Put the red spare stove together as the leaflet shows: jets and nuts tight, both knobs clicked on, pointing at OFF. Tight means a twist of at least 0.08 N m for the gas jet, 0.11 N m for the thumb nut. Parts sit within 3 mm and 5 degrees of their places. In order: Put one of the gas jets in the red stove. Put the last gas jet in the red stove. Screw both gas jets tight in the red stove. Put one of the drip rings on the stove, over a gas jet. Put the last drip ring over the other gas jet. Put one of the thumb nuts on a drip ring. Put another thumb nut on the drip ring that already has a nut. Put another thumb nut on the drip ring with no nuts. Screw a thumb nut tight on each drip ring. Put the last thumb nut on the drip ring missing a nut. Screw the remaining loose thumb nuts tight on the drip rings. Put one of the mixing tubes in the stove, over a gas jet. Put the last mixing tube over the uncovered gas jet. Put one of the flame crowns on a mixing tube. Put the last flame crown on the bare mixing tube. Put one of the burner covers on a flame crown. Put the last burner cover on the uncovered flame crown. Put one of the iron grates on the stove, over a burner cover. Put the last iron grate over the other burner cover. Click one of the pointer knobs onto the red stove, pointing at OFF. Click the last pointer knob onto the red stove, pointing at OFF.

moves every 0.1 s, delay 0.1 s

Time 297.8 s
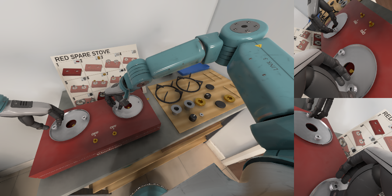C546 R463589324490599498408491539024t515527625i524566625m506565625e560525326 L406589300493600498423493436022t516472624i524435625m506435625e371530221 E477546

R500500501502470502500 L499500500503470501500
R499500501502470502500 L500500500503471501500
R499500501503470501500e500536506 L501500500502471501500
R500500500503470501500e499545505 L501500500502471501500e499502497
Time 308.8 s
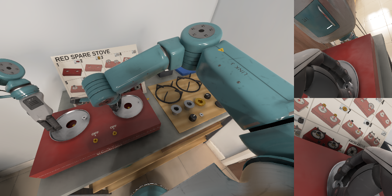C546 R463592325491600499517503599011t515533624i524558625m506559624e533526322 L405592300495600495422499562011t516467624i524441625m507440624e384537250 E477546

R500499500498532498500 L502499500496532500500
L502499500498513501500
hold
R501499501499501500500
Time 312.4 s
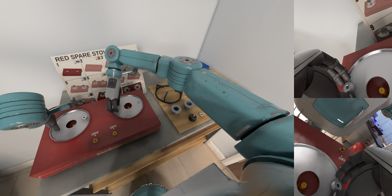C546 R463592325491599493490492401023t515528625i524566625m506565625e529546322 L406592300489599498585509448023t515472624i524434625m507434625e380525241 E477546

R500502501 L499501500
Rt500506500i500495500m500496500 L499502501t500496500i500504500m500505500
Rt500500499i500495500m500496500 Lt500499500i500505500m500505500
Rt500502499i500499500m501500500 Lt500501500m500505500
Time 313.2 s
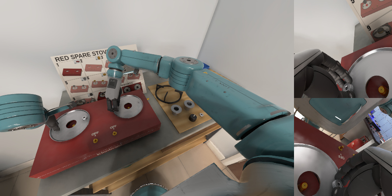C546 R463592325490599493479491403013t515533624i524561625m506561625e530547323 L406593300489599498579508439015t515471624i525442626m506440626e379525240 E477546

R500500500495556498500t502514496 L499500499495556498500t501485496i498505498m500508497
R500500499495554499500 L499499499496554498500i498507498e485505451
R500500499495549499500e544485502 L499499499496550497500t499487496
R499500500495545499500e531474500 L499500500496546497500
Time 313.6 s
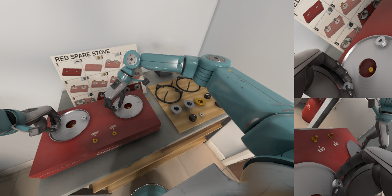C546 R463592325490599496417489445011t514534624i524560625m506560624e553547327 L406592300490599498515500401011t517467624i524442625m506442625e371527220 E477546

R499500500496540500500 L499500500497540498500
R499500500497535500500 L499499500498535498500
R499500500496533500500 L499500501497533498500
R499500499496533499500e500485498 L499500501497533498500
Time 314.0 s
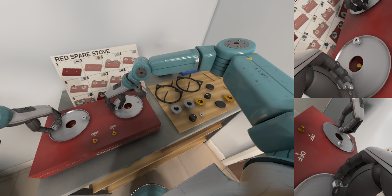C546 R463592325489599497401489497011t514534624i524560625m506560624e563535327 L406592300492600499460496409011t517467624i523442625m506442625e370528214 E477546

R499500500496535499500e499508501 L499500501497536499500
R498500500497538499500 L499500501497538499500
R498500501497543499500 L499500501496542498500t497488496i499507497
R498500501496550498500t505513496i498493497 L499500501495549498500
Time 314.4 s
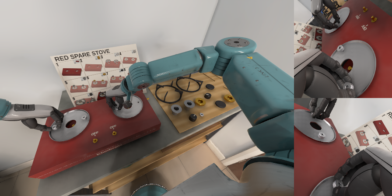C546 R463592324489599498412492547011t513535624i524560625m506560624e562535327 L405592300493600498419494441010t517467624i523442625m506442625e371531219 E477546

R498500502495555498500 L499500501495555498500
R498500502495557498500e449500496 L500500501495557498500e520505551
R499500502496557498500 L500500501495557498500
R499500502496557497500m501497499e446502488 L500500501494557499500e530501551
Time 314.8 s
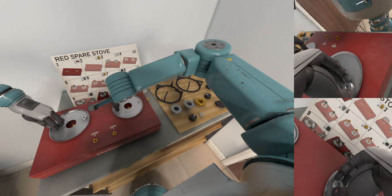C546 R463592324490599498470499596011t515533624i524559625m505559624e547536327 L405592300495600497401495515011t516467624i524442625m506442625e376535237 E477546

R499500502495557497500e447492484 L500500501494557499500
R499500501494557497500e451477479 L500500501494557499500e532498539
R499499501496547497500e462475480 L500500501495547499500e527492528
R500499501498526498500 L500499501497526500500
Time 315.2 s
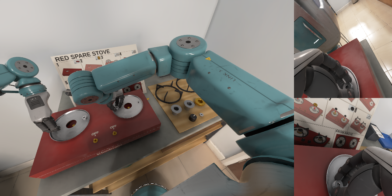C546 R463592325492600498548505588011t514533624i524558624m506560624e526532321 L406592300494600494442501582011t516467624i524442625m506442625e388535256 E477546

hold
R500500501500502500500
Rt507515495i499495498
hold
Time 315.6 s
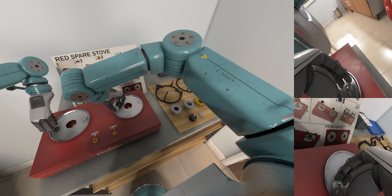C546 R463592325493600499559505580011t512533624i524558624m507560624e521529318 L405592300493600494454503589011t515467624i524442625m506442625e392533260 E477546

hold
hold
Rt508515496m499495499
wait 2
R501499502t505508498i499497499m500498499 L500498501t498494498i499504499m500504498
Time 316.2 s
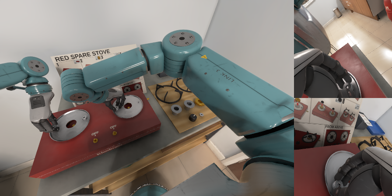C546 R463592325493600499559505580010t512534624i524558624m506560624e521529318 L405592300493600494454503589011t515467624i524442625m506442625e392533260 E477546

R501498502499497500500t500501500i500499500m501500500 L500497501500496501500t500499500i500501500m500501500
R501496502501480501500t500499500i500501500m501501500 L500495501502479501500t500501500i500499500m500499500
R501494501503461501500t500499500i500502500m500503500e528486510 L500494500504460502500t500502500i500499500m500499500e480496478
R501494500504450501500t500499499i500503500m500503500e537484512 L500494500505450502500t500503500i500498499m500499499e474494468
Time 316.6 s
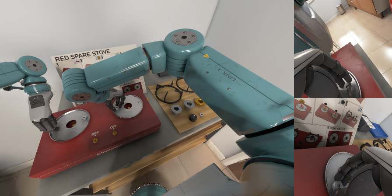C546 R463592325492600499550505587014t512531625i524559624m506560625e523528319 L405591300493600494444501583013t515468624i524440626m506440626e391533258 E477546

R501495499504447501500t500499499i500503500m500503500e544489512 L500495500505448501500t500503500i500497500m500498500e472493462
R501497499504447502500t501496499i500503500e549495512 L500497500504447501500i500495500m500495500
R501499500504447502500t502497500i500503500m500502500 L500499499504447501500
R501500500504448502500i500503501 L500500499505447501500t500501500
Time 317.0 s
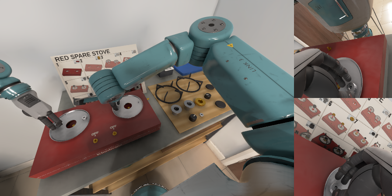C546 R463590325490600499479499598018t512530624i524562624m506564625e540523324 L405589300493600496403495524019t515471624i524437625m506437626e380530243 E477546

R501500500505448502500e545505504 L500500499505448501500
R501500501504452502500m500501501 L500500499505451501500
R501500501503455501500t501500500i500501500e523494498 L501500499505455501500e493490464
R500500501503460501500e512490497 L501500500504461501500
